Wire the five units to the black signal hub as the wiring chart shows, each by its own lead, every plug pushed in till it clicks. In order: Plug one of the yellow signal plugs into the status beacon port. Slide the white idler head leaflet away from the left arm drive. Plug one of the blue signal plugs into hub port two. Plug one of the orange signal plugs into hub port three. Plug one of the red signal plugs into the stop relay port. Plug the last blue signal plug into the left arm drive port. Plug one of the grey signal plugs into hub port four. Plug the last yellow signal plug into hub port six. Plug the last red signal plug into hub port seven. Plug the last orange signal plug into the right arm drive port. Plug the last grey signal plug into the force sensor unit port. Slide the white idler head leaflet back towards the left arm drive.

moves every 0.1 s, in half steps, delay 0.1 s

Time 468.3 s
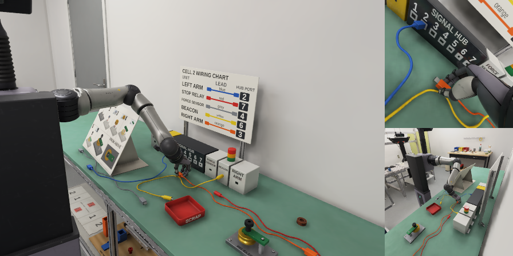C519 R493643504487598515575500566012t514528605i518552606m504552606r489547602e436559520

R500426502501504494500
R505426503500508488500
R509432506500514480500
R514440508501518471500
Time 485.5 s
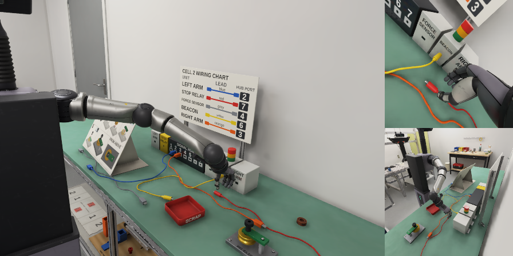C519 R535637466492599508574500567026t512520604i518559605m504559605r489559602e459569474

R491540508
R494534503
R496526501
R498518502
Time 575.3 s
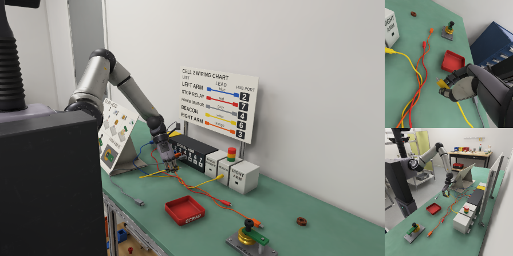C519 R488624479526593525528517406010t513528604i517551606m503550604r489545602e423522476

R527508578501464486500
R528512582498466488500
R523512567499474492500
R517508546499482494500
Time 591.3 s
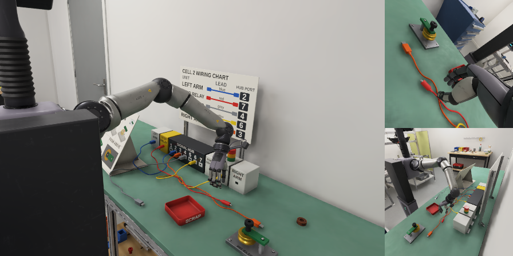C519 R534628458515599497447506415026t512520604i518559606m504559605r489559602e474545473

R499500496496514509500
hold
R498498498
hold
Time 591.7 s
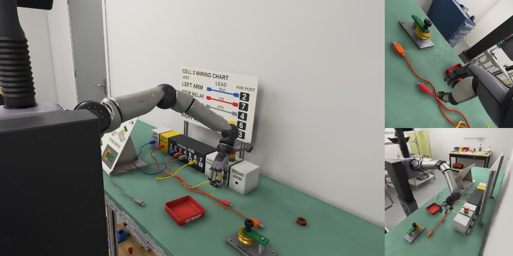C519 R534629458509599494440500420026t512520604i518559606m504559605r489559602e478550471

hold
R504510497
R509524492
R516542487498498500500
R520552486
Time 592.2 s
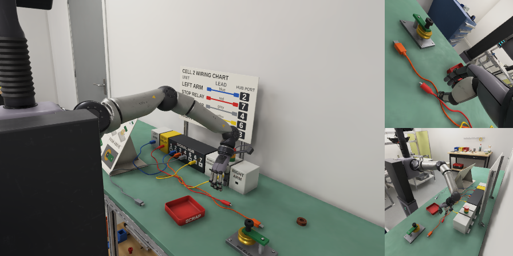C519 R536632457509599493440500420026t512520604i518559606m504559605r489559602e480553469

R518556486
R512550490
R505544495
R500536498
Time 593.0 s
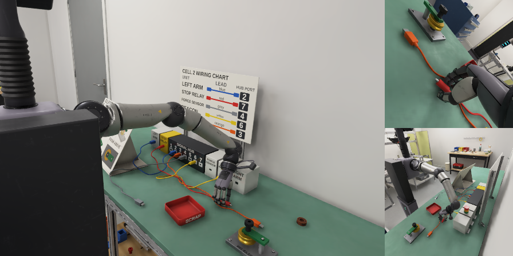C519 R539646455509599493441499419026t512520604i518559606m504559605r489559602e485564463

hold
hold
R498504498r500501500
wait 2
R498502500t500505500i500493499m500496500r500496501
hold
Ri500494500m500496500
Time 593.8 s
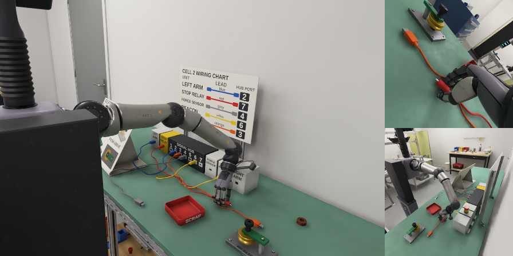C519 R538646454509599493441499419021t512522604i518556605m504557605r490558602e485564463

Rt500504500i500496500m500496500r500495500
Rt500504500i500496500m500496500r500494500
Rt500504500i500495500m500496500r500499500
Rt500499500i499500500m500496500
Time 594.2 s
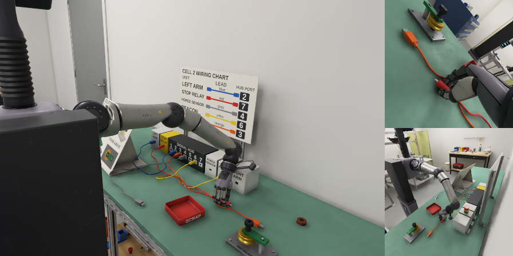C519 R538646454508599493441499419013t512526605i518551605m504552605r489557603e485564463

Rt500502500i500499500m499500500r500498499
Rt501509497i499495498m500498499
Rt502516495i500491497m500497498
Rt502519493i499489496m501495498
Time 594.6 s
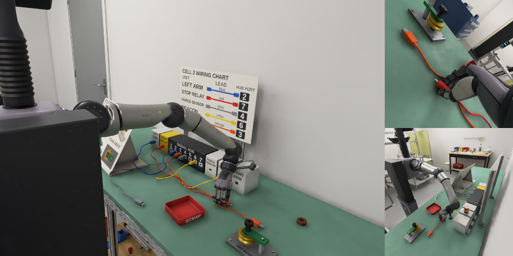C519 R538646454509599493441499419011t513527605i518550606m503551605r489557602e485564463

hold
Rm500495498
Rt502517494
Ri500489496
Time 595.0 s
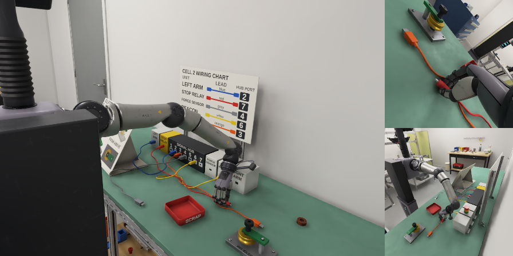C519 R538646454509599493441499419010t513528604i517550606m503551605r489557602e485564463

hold
hold
R498492502
R498478502
R498456500502498498500
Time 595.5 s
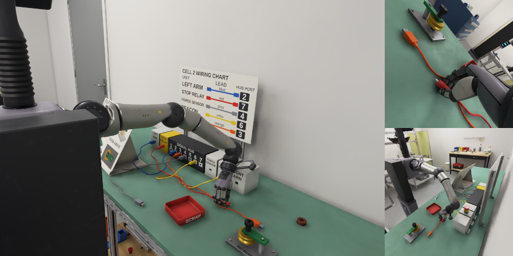C519 R538645455509599493441499419010t513528604i518550606m503551605r489556602e485563464

R496436499r500498499
R492430501502492498500
R489434506501488496500
R486450513503478493500
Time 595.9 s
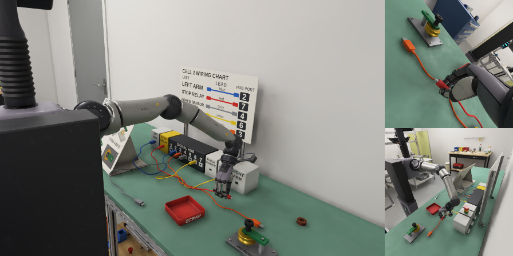C519 R538635455510599494443501418010t513528604i518550606m503551605r489553601e480555469

R481464516504470491500
R477476519506462489500
R473480521506460487500
R473484521505458485500
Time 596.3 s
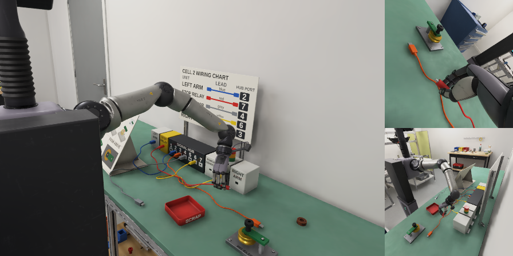C519 R536629458516599500460507409010t513528604i518550606m503551605r489553601e471544475

R473484521503460483500
R473484521503460483500e446456518
R475484521503460483500e448460516
R475486521501460482500e448466514
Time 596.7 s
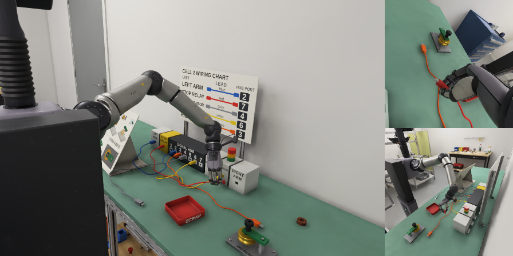C519 R532627462524597506481511402010t513528604i518550606m503551605r489553601e464538479

R475486521501460482500e444474517
R474486523498462480500
R474486523499462482500
R474490525497462482500
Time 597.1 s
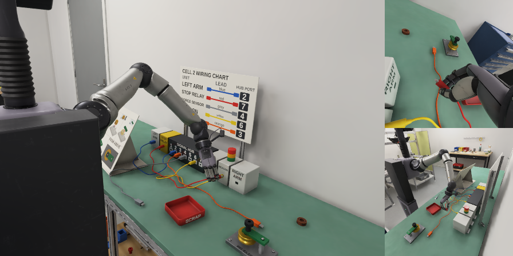C519 R528624467534593515510512401010t513528604i518550606m503551605r489553601e451532482

R475494529495460485500
R472500534492460489500
R470504536490460492500
R470506536491462494500
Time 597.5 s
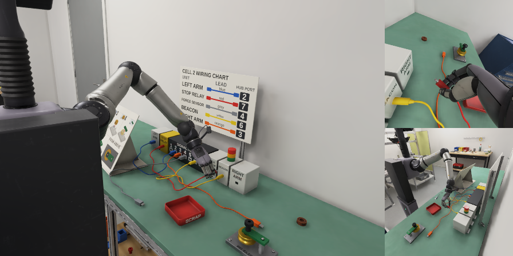C519 R524624472537591520535507407010t513528604i518550606m503551605r489553601e441534486

R474506533491464494500
R480504524493472495500
R487502517495482497500
R491500508498490498500
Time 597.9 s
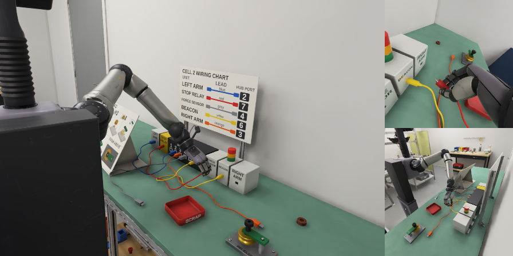C519 R519625478536590523553500415010t513528604i518550606m503551605r489553601e434536488

hold
hold
hold
R493498516497498505500
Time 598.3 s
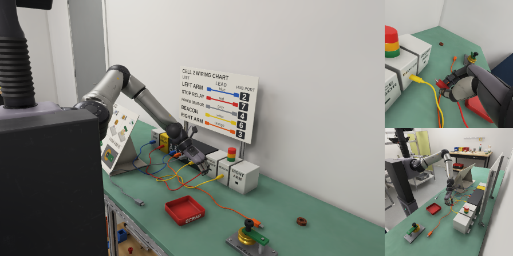C519 R519625479536590523556499417010t513528604i518550606m503551605r489553601e433537488

R487498537494494509500
R478500565486490515500
R469500585483488519500
R464500598482486524500e515492495
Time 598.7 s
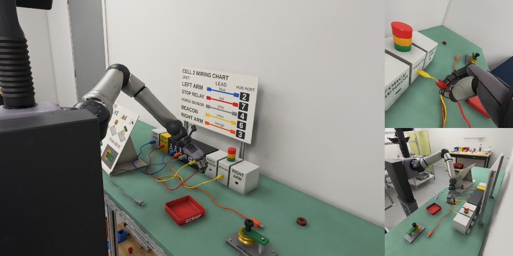C519 R515625488528594518560498420010t513528604i518550606m503551605r489553601e433536488

R464500600482484524500e526494495
R468504591484484523500
R474510578485486519500
R484524554490492514500
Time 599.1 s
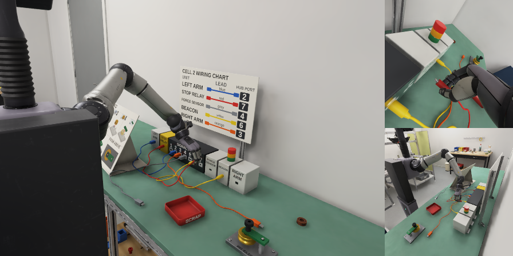C519 R509627505513599510567499426010t513528604i518550606m503551605r489553601e437536487

R494536534495496507500
R501546516
R503546507
R503538504
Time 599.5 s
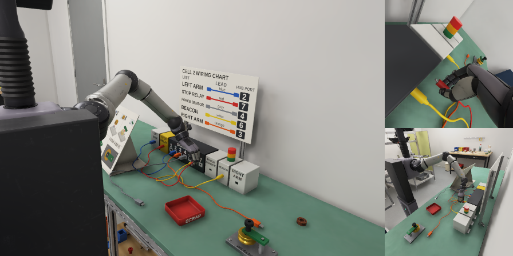C519 R509633509509599508568499427010t513528604i518550606m503551605r489553601e440541489

R502526500
R500514500
hold
hold
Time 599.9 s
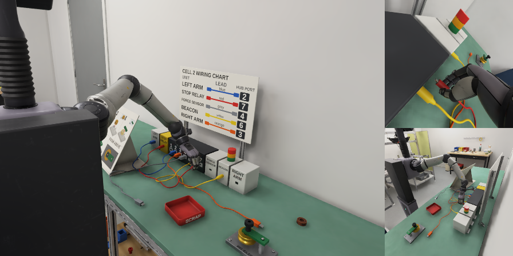C519 R509638510509599508568499427010t513528604i518550606m503551605r489553601e441546490

R500498498
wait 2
R502496500503496495500
R504494501507494493500
R507494503507494493500
R507496505
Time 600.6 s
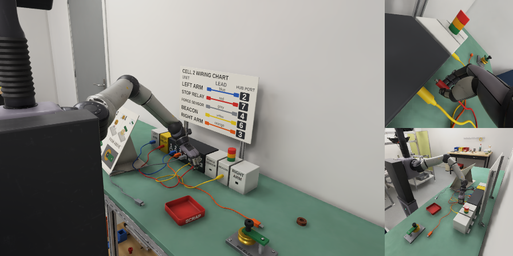C519 R510638510512599511570499429010t513528604i518550606m503551605r489553601e440545490

R507498507
R507500507
R507498505
R505498503
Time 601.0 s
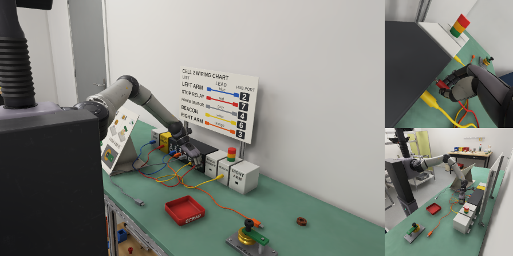C519 R512638512513599512571499429010t513528604i518550606m503551605r489553601e441546490

R505498503
R503498504
R505498503
R505498505
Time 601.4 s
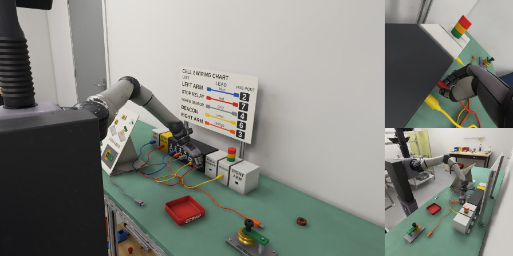C519 R512638512513599512571499429010t512528604i518550606m503551605r489553601e442547490

R505498505
R505498507
R500498500500500500500
R498498498
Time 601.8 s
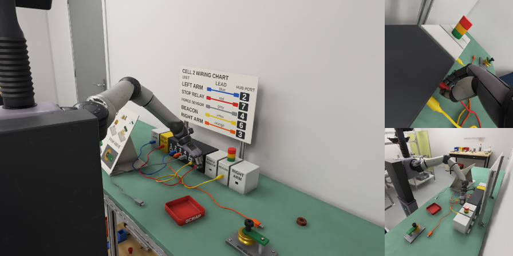C519 R513638512512599511570499429010t511529604i518550606m503552605r489553601e442547490

hold
R498498500
hold
hold
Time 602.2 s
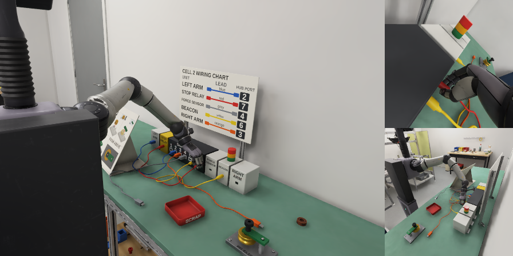C519 R513638512512599511570499429010t511529604i518550606m503552605r489553601e442547490

Rt505518494i499488496m501493498
R498498502502498498500t506526488i499483493m501491496r500498500
R499498506t506528487i499482492m501490496
R501498508
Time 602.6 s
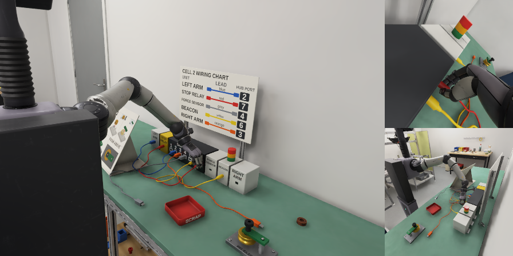C519 R513638512513598512571499429009t512529604i518550606m504551605r489552601e442547490

R504498509r500498500
R504498511
R506498511
R507498513i498481492r500498500
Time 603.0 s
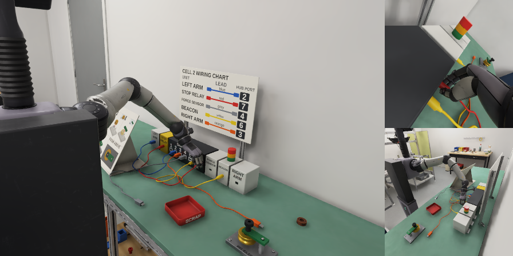C519 R513638513513599511571499429009t511530604i518550606m504552606r489550601e442548490

R498500500
R496500501t505528487
Rr501497499
hold
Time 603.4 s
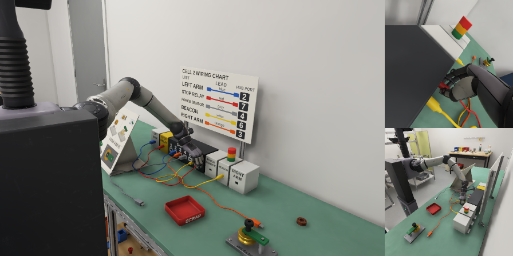C519 R513638512513598511571499429008t512529604i523549606m504552606r489550602e442548490

hold
hold
R498498509
R496498513
R499498516502498500500
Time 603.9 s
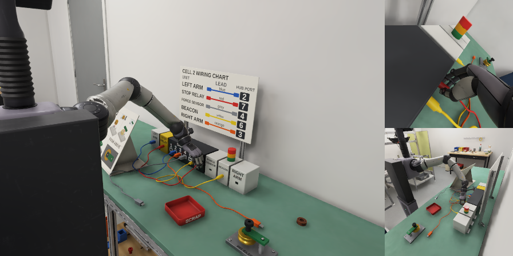C519 R513638512513598511570499429008t512529604i524549606m504552606r490549601e442548490

R501500518
R504500520
R504500522
R504500524
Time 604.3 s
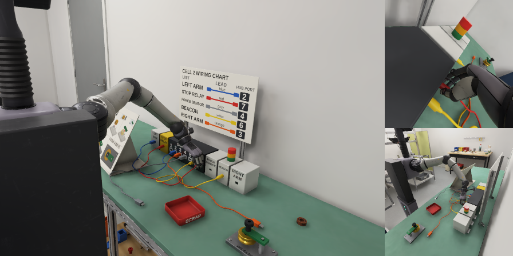C519 R514637513513598511570499429008t510530604i524549606m504552606r490549601e443549490

R506502523
R507502525
R509502525t508528487i493483493m500489496
R509502527
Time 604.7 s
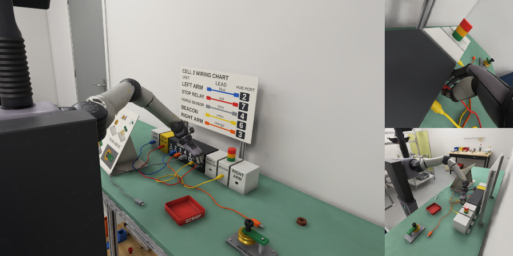C519 R514637514513598511570499429007t507530604i523548605m504552606r490550602e443549490

R511504526
R511504526
hold
R501504506500500500500
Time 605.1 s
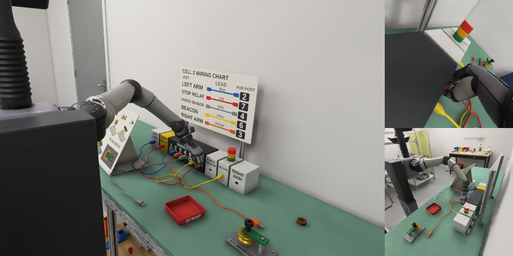C519 R515637514513599511570498429007t504531603i519549606m503552606r489551602e444550490

hold
hold
Rt510528487i498482492r500497499
hold
